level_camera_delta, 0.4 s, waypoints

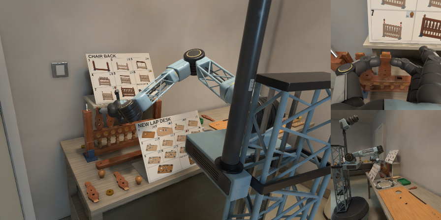R -281 451 1163, -53 29 80, 83 2 55, 20, tips 0 -24 157, 30 96 176, 0 20 159, -30 102 174. Base. Camera 1469, 2 35 93, 100 -6 0

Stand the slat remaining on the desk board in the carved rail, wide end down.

R499509502500500500485t500515493i500500500m500476486r500506496 B500500500
